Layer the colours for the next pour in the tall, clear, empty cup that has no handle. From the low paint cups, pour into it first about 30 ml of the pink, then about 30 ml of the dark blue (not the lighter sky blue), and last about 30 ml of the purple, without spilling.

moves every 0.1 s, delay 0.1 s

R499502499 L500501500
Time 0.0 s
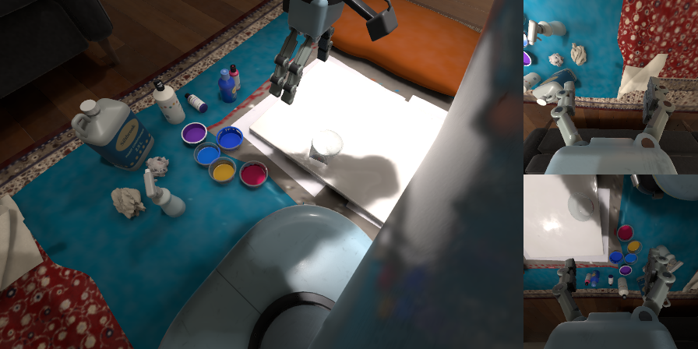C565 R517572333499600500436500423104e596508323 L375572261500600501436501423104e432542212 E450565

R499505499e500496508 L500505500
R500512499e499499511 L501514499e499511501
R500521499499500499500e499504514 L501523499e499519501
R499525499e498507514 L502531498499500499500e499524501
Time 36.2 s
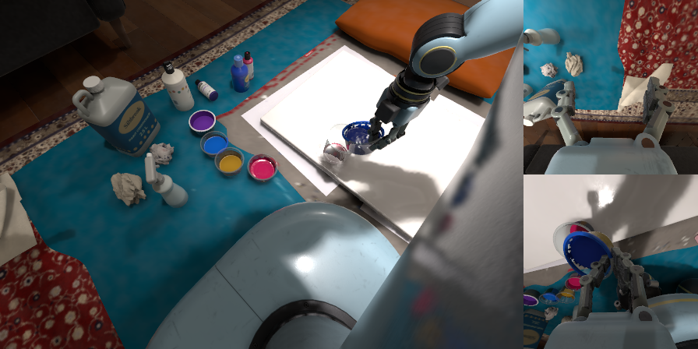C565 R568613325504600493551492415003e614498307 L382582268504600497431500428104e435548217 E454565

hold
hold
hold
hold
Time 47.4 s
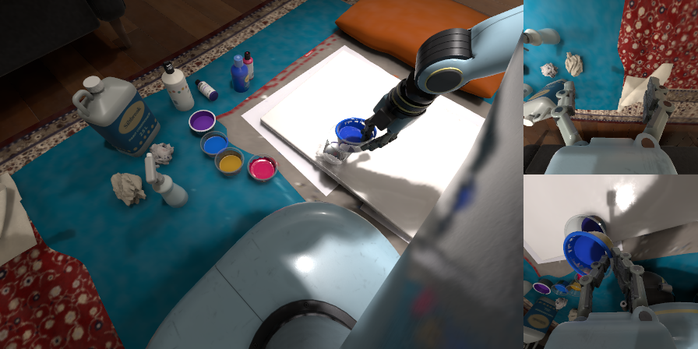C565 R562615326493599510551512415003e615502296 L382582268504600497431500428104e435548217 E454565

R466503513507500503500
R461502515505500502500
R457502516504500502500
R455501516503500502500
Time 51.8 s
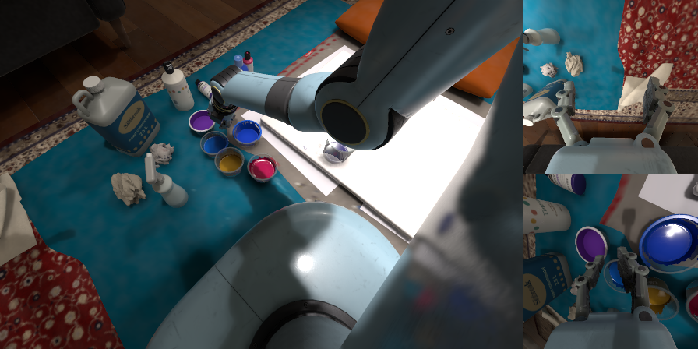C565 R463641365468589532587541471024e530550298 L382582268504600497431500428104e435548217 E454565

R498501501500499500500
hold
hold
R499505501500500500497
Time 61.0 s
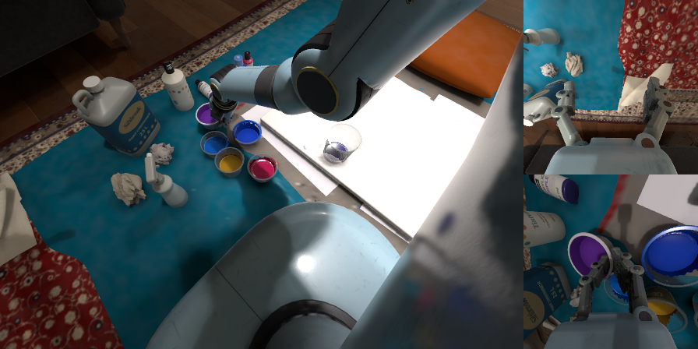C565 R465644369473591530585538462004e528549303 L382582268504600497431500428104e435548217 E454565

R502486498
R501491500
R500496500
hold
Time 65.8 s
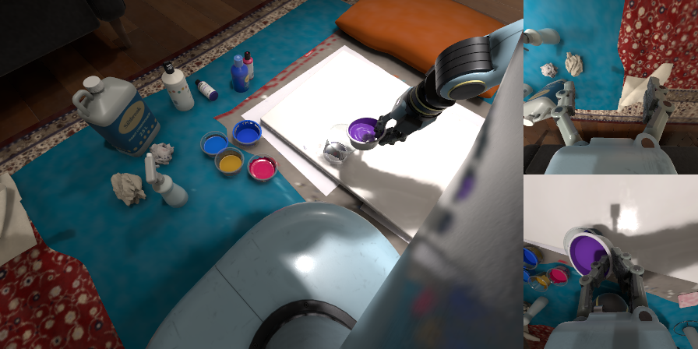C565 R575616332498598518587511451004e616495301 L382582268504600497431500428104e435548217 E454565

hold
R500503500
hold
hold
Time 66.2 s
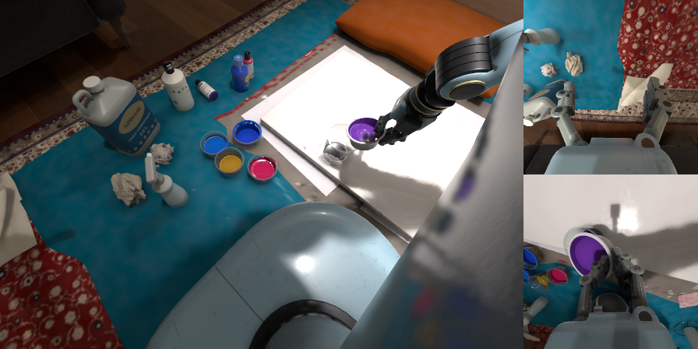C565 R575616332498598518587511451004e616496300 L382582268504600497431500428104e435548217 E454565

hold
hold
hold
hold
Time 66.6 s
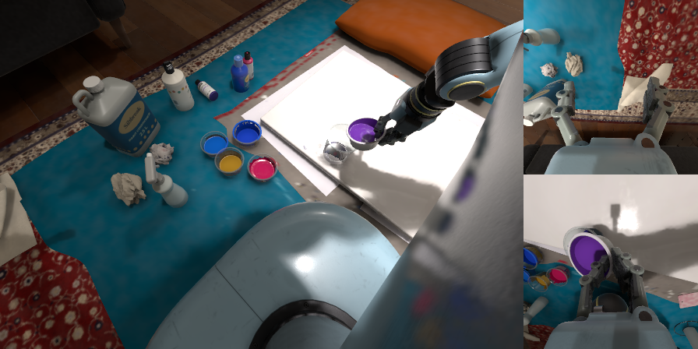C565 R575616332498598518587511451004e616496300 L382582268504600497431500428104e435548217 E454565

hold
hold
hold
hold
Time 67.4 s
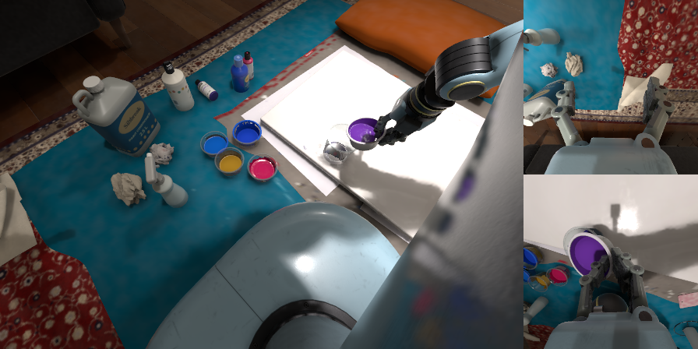C565 R575616332498598518587511451004e616496301 L382582268504600497431500428104e435548217 E454565

R499499502497500493500
R498497502496500491500
R497496502494500490500
R498496502494500489500
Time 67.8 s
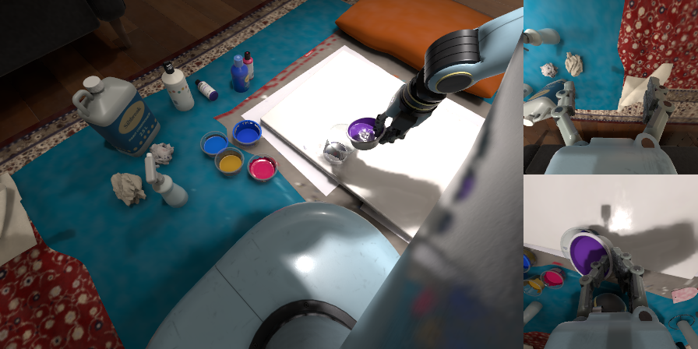C565 R574615332508599512587499451004e615498303 L382582268504600497431500428104e435548217 E454565

R497497503494500489500
R496497503495500490500
R497498502496500492500
R498499501497500495500
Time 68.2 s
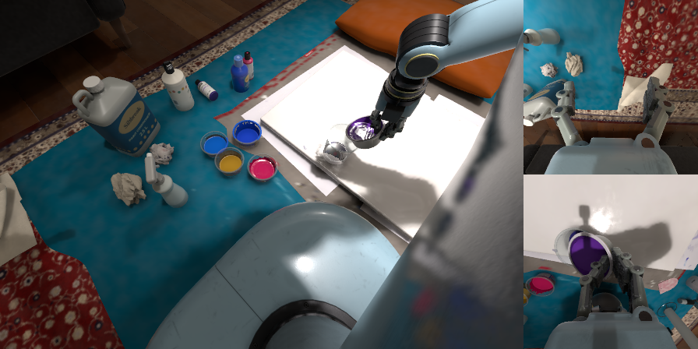C565 R573613333524597504586481452004e611505303 L382582268504600497431500428104e435548217 E454565

R499501501498501497500
R499501501
R499501500500500499500
hold
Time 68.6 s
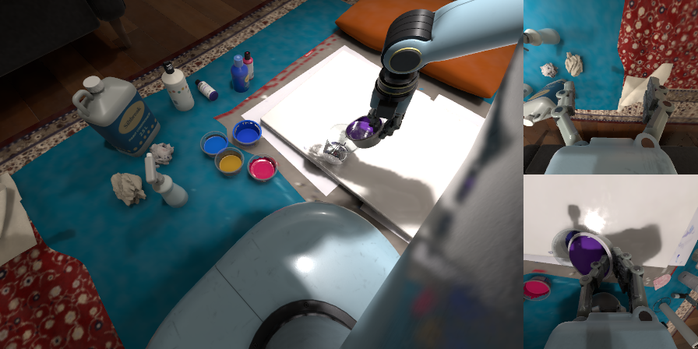C565 R573612333528596501585476452004e610507303 L382582268504600497431500428104e435548217 E454565

R499501501500500499500
hold
R499501500499500499500
R499501500499500499500
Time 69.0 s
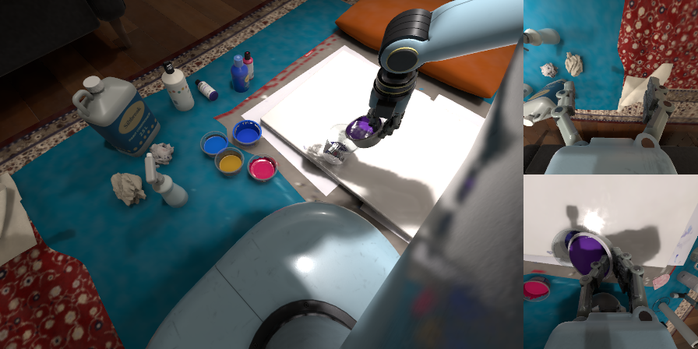C565 R573612333529596500584475452004e610508302 L382582268504600497431500428104e435548217 E454565

R500501501500500499500
R500501500500500499500
R499501500
R499501501500500499500
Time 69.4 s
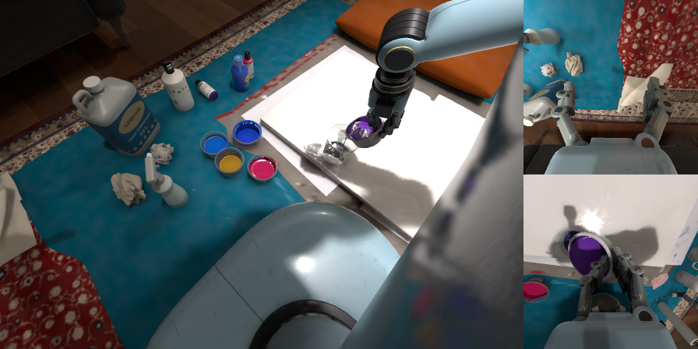C565 R572612333531595500584473453004e609509302 L382582268504600497431500428104e435548217 E454565

R499501501499500499500
R499501500499500499500
R499501500500500499500
R499501501500500499500
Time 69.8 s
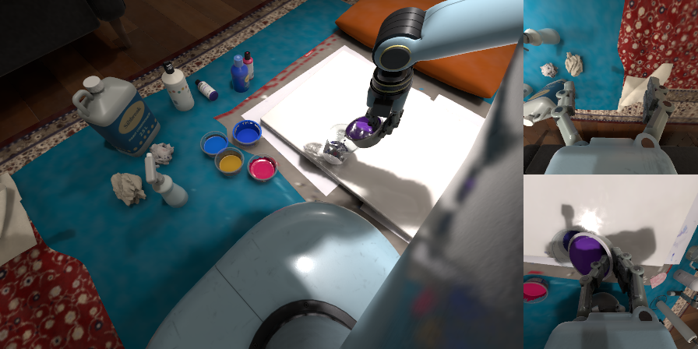C565 R572612333532595498583471453004e609511302 L382582268504600497431500428104e435548217 E454565

hold
R500501500500500499500
R500501500500500499500
R499501500499500499500
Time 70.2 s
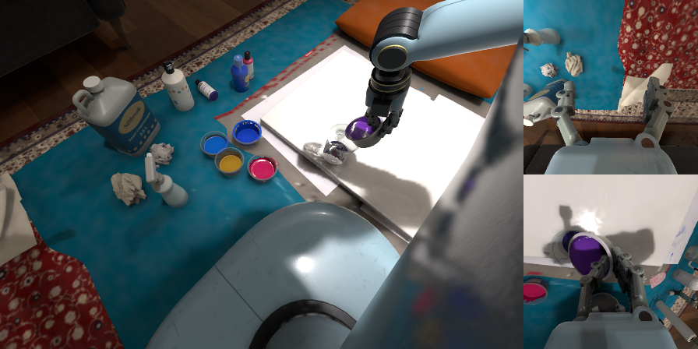C565 R572611334533594498583470453004e608512302 L382582268504600497431500428104e435548217 E454565

R499501500499500499500
hold
R500501501500500499500
hold
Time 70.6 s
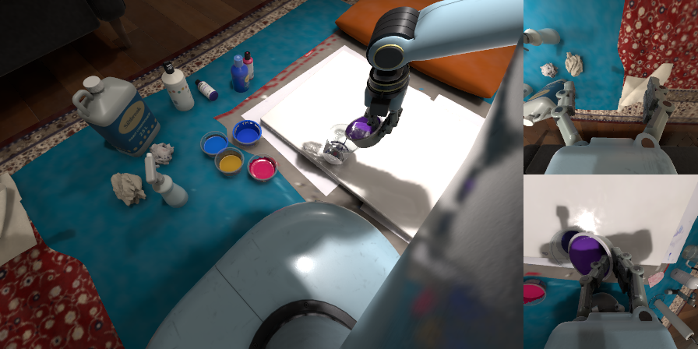C565 R572611334535594497583468454004e607513301 L382582268504600497431500428104e435548217 E454565

R499501500500500499500
R499501500499500499500
hold
hold
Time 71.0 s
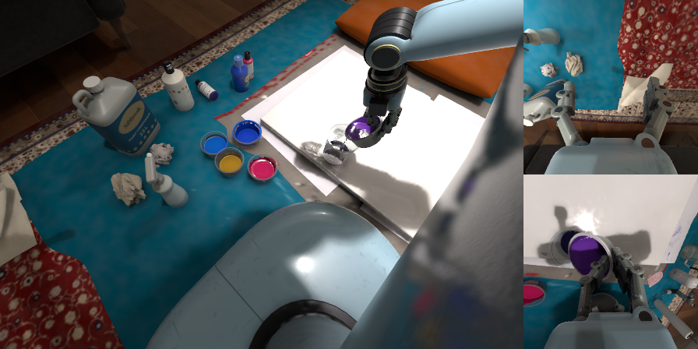C565 R572611334536593496582466454004e607514301 L382582268504600497431500428104e435548217 E454565

R501502500502500502500
R502503500503500504500
R503505498505500509500
R504507497507500513500
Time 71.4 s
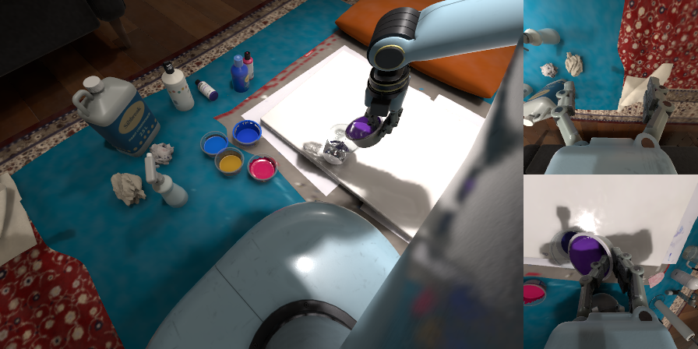C565 R572612334532595499583472453003e610509302 L382582268504600497431500428104e435548217 E454565

R504507496508500515500
R504508497508500515500
R503508497507500515500
R503508497507499513500
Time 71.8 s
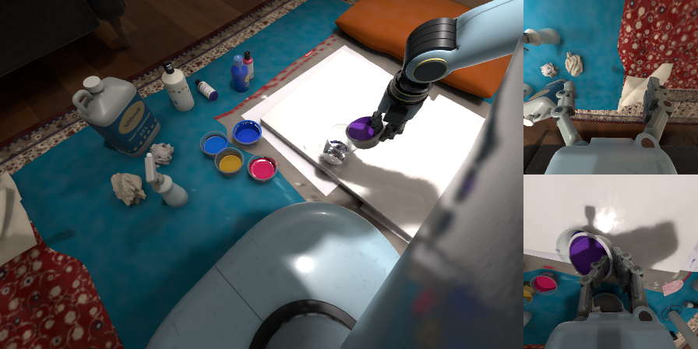C565 R574615333511599511587495451003e615498303 L382582268504600497431500428104e435548217 E454565

R502507498506499510500
R501505499504500507500
hold
R501503500
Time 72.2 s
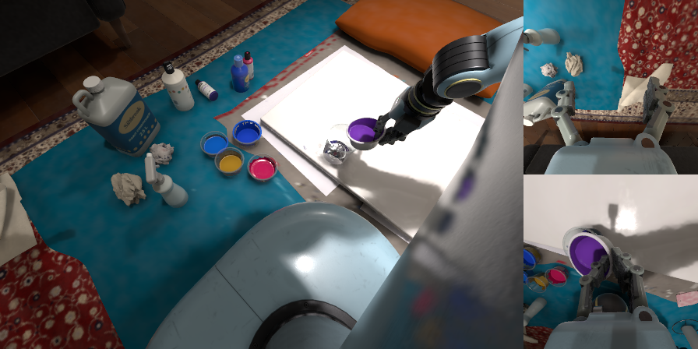C565 R575616332498598518587511451003e616496301 L382582268504600497431500428104e435548217 E454565

hold
hold
hold
hold
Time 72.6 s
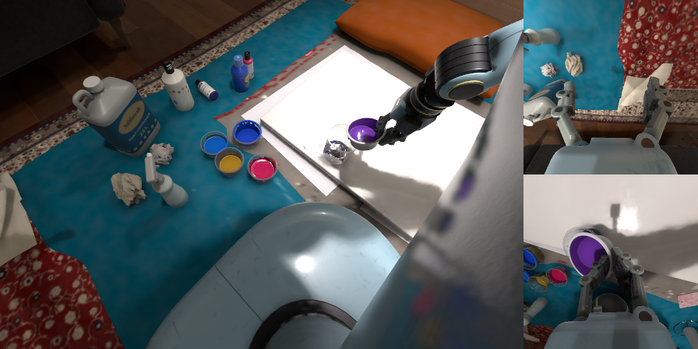C565 R575617332498598518587511451003e616496301 L382582268504600497431500428104e435548217 E454565

hold
hold
hold
hold
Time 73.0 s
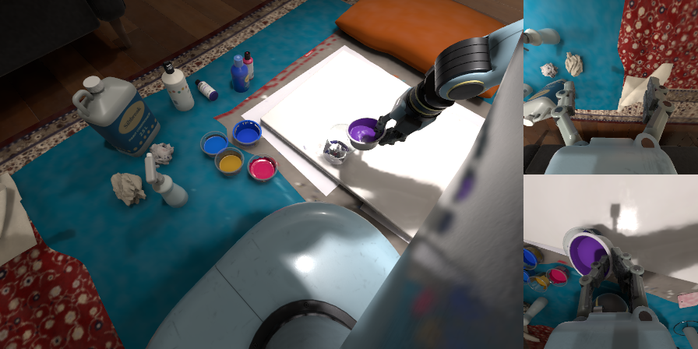C565 R575617332498598518587511451003e616496301 L382582268504600497431500428104e435548217 E454565

hold
hold
hold
hold
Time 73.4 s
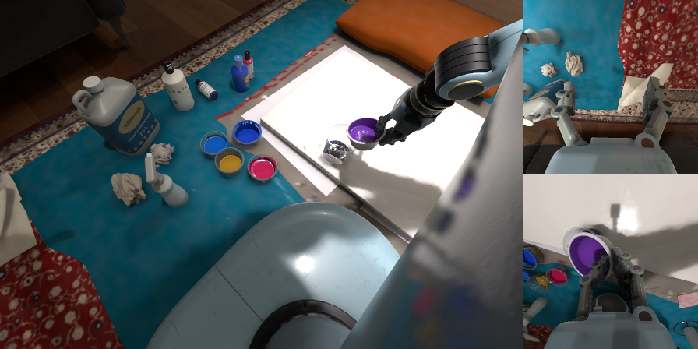C565 R575617332498598518587511451003e616496301 L382582268504600497431500428104e435548217 E454565

hold
hold
hold
hold
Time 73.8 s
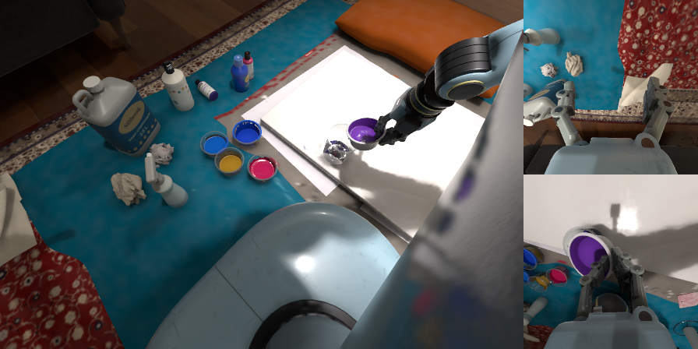C565 R575617332498598518587511451003e616496301 L382582268504600497431500428104e435548217 E454565

hold
hold
hold
hold
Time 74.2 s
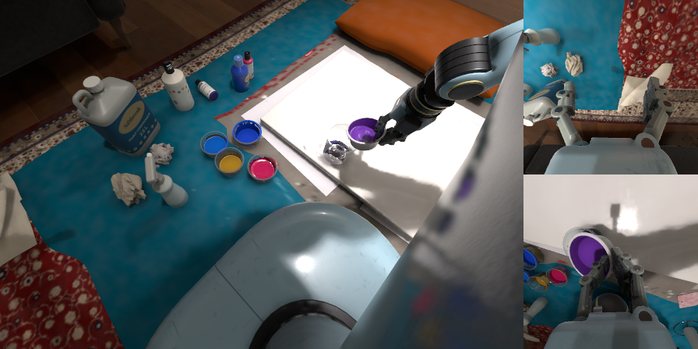C565 R575617332498598518587511451003e616496301 L382582268504600497431500428104e435548217 E454565

hold
hold
hold
hold
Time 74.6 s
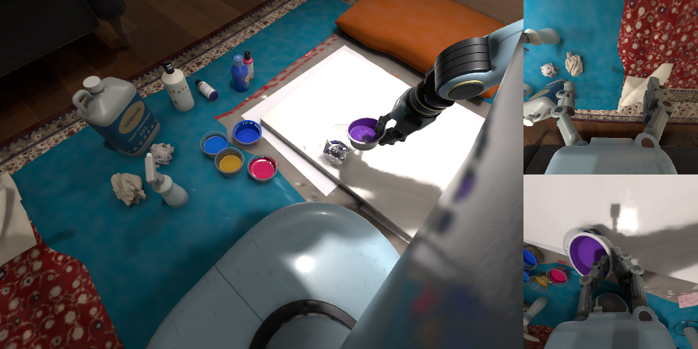C565 R575617332498598518587511451003e616496301 L382582268504600497431500428104e435548217 E454565

hold
hold
hold
hold
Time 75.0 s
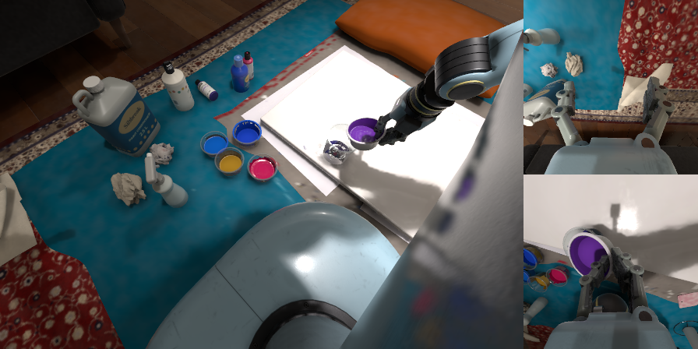C565 R575617332498598518587511451003e616496301 L382582268504600497431500428104e435548217 E454565

hold
hold
R497502501501500502500
R493502502502500504500
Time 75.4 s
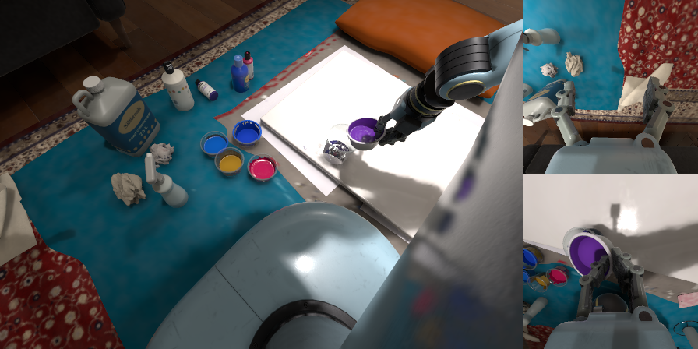C565 R575617332498598518587511451003e616496301 L382582268504600497431500428104e435548217 E454565

R488502504503500505500
R482503507504500506500
R473503510504500507500
R466502512504499507500
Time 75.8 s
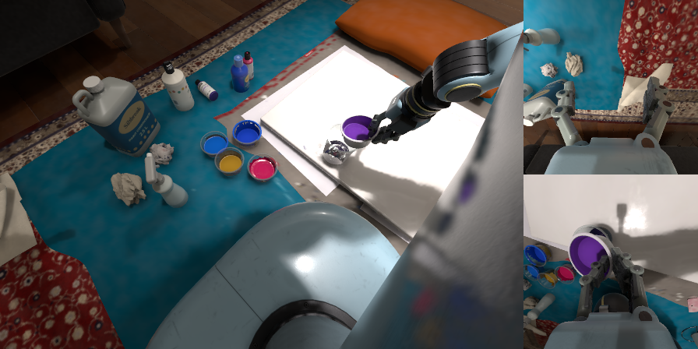C565 R569617334490597523585520452003e615499298 L382582268504600497431500428104e435548217 E454565

R460502514503499505500
R456502516502499503500
R454502517501499502500
R453501517501499502500
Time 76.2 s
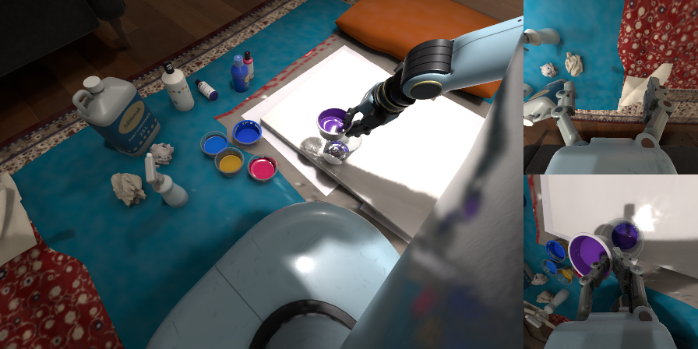C565 R551617340483595526585527454003e609512294 L382582268504600497431500428104e435548217 E454565

R453501517501499502500
R453501517501499502500
R453501517502499502500
R454501517502499502500
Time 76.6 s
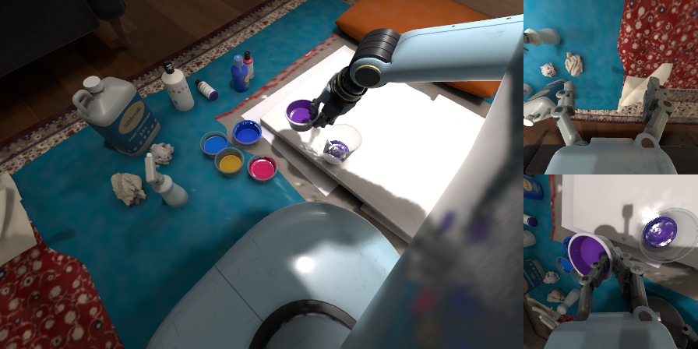C565 R530617348480594526585530456003e596528290 L382581268504600497431500428104e435548217 E454565

R454502517501499502500
R454504517501499502500
R455508516501499502500
R456511516501499502500
